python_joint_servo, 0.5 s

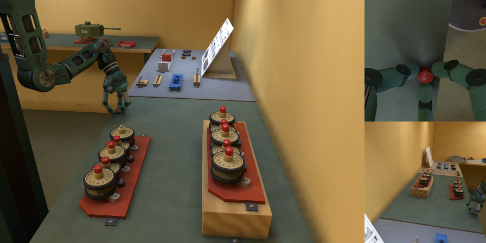R joints -65 -3 107 -41 -101 -99, 261 222 15, 0 0 -100, -91 42 0, 20, tips 0 -18 152, 16 9 152, -16 9 152. Torso joints 725. Base. Camera 598 -785 500, -7 89 -46, 100 9 2
arm.servo_j([-1.135, -0.055, 1.870, -0.714, -1.761, -1.731])
arm.gripper.move(0.020)
arm.move_thumb(0.000, -0.018, 0.152)
arm.move_index(0.016, 0.009, 0.152)
arm.move_middle(-0.016, 0.009, 0.152)
torso.move(0.725)
base.move(0.000, 0.000, 0.000)

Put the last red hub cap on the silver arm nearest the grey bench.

arm.servo_j([-1.127, -0.059, 1.900, -0.717, -1.775, -1.754])
arm.gripper.move(0.000)
arm.move_thumb(0.000, -0.008, 0.149)
arm.move_index(0.003, 0.002, 0.147)
arm.move_middle(-0.005, 0.003, 0.147)
